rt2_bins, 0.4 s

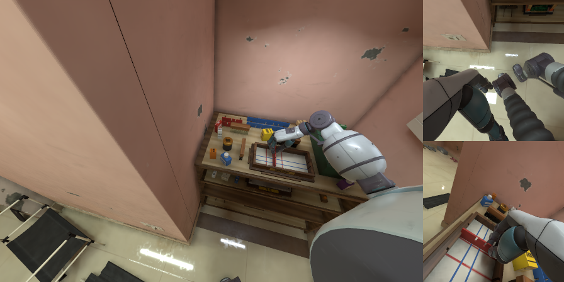R 519 -536 834, 6 4 -100, 57 82 7, 0, tips 22 49 153, 34 67 154, 9 67 154. L 73 144 673, -78 -5 -63, -63 -3 78, 119, tips 21 14 152, 30 -130 154, 6 -130 154. Base. Camera 168 -28 1477, 62 -24 -75, -36 -93 0

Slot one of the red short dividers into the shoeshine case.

0 128 128 121 129 131 128 254 125 110 135 129 138 132 129 137 133 128 128 128 128 128 128 0 128 128 128 128 128 128 128 128 128 128 128 128
